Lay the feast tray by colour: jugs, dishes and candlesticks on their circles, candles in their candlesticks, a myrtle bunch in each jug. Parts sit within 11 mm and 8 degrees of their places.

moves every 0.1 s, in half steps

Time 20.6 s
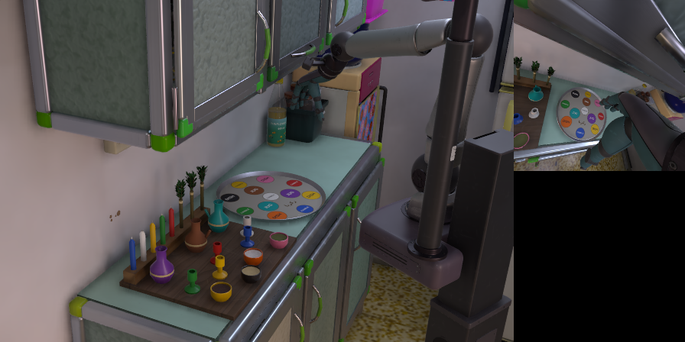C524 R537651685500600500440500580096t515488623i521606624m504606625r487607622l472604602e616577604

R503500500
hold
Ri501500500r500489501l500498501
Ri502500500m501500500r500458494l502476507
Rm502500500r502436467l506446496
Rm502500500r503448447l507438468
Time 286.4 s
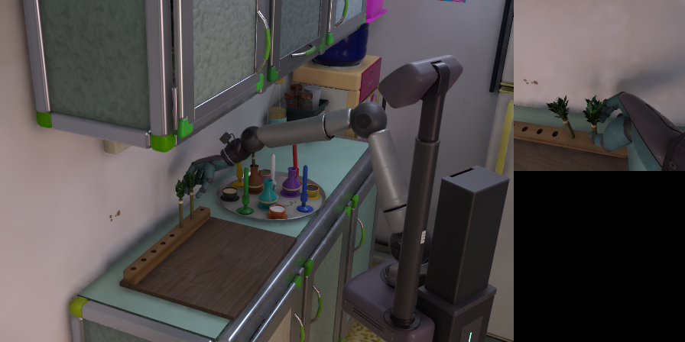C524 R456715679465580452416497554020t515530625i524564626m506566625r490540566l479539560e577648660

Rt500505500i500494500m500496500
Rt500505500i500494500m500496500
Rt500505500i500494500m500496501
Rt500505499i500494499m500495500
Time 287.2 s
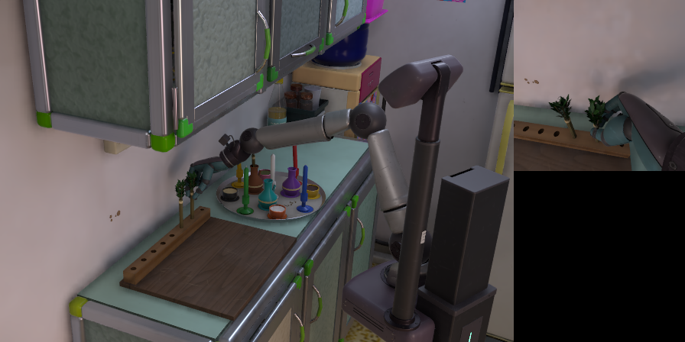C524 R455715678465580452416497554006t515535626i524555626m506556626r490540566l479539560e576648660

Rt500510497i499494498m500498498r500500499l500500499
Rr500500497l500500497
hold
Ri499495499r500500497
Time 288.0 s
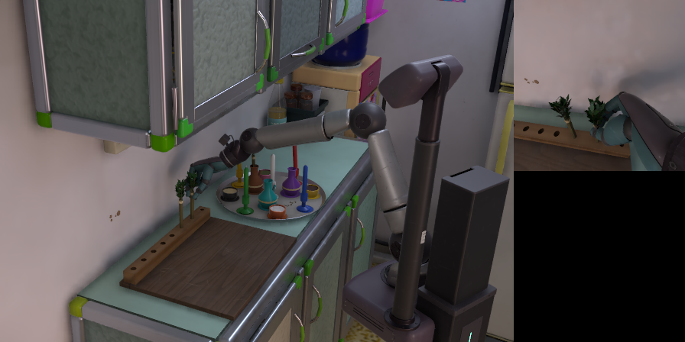C524 R456715678466580452416497554004t516535626i524554626m506556625r490541562l479540555e576648660

R503490500
R503478500
R502456501
R502436501
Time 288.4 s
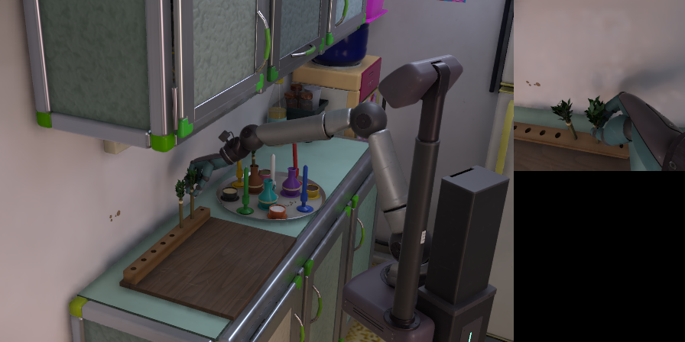C524 R455712678466580451416497554004t516535626i524554626m506556625r490541561l479540555e577648659

R506426502
R512428504
R526438512
R540446520500502500500
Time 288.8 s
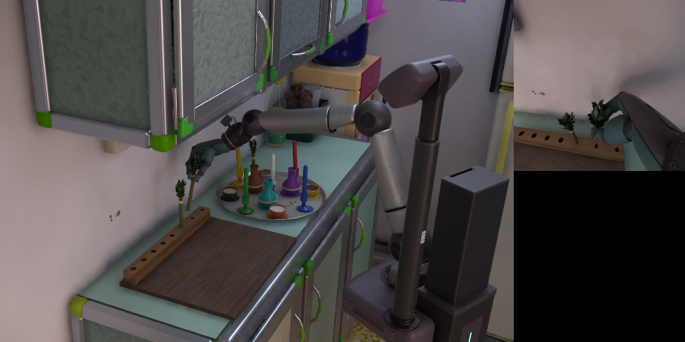C524 R457700679465581452416497555003t515536626i524553626m506557625r490541560l479540555e579645656

R563454533500506500500
R583460543500512500500
R603468553500516500500
R615474560500520500500
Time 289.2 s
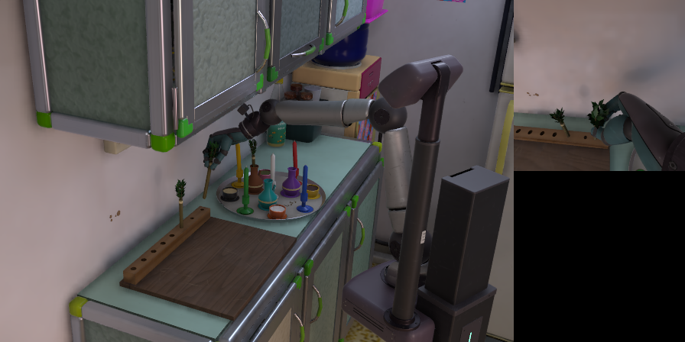C524 R471694687462580454420497560003t515536626i524553626m506557625r490541560l479540555e588641651

R621480565500522500500
R622484568500524500500
R619488571500526500500
R615490573500526500500
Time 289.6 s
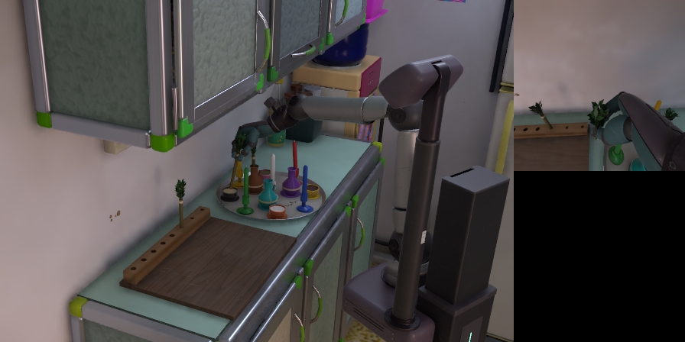C524 R491691698456580460430496571003t515536626i524553626m506557625r490541560l479540555e598637643

R607490577500528500500
R599492581501526498500
R592492588501526498500
R587496594500526500500
